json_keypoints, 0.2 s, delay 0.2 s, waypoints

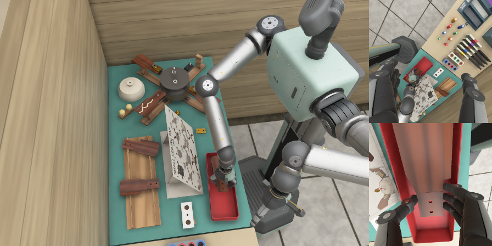R 389 87 65, -1 -1 -100, -94 33 1, 49, tips 0 -35 145, 23 32 147, 0 32 147, -23 32 147. L 407 383 498, 0 0 -100, 94 35 0, 126, tips 0 76 145, 23 -74 147, 0 -74 147, -23 -74 147. Base. Camera 803 628 1565, -21 -52 -83, -93 38 0
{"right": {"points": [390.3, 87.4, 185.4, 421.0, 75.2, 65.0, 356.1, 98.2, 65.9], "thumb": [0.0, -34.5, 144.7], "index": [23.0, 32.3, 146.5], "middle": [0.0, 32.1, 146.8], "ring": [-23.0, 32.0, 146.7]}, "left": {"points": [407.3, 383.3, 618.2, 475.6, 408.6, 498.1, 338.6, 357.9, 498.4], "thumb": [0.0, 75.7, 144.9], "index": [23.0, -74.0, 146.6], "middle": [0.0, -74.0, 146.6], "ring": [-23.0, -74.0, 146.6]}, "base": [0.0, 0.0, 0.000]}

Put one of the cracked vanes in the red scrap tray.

{"right": {"points": [389.5, 86.7, 158.7, 414.7, 77.3, 38.7, 363.6, 95.4, 38.8], "thumb": [0.0, -19.0, 141.3], "index": [23.0, 24.3, 145.0], "middle": [0.0, 23.8, 145.0], "ring": [-23.0, 23.2, 145.4]}, "left": {"points": [407.7, 382.8, 618.4, 476.1, 408.3, 498.3, 339.0, 357.6, 498.5]}, "base": [-0.1, -0.3, 0.000]}
